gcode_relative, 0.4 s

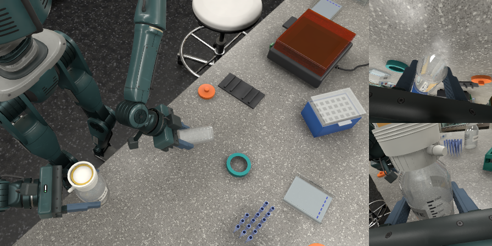R 447 -218 997, 74 63 -24, 65 -76 -2, 68. L 553 40 946, 49 42 -77, -65 76 0, 46. Base. Camera 746 -326 1743, -24 44 -87, 86 51 2

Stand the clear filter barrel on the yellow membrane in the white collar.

T1 G91 G1 X0.0 Y0.0 Z0.0 A0.0 B0.0 C0.0 S58.6
T2 G91 G1 X-1.7 Y19.1 Z28.2 A-10.1 B7.3 C7.8 S40.0
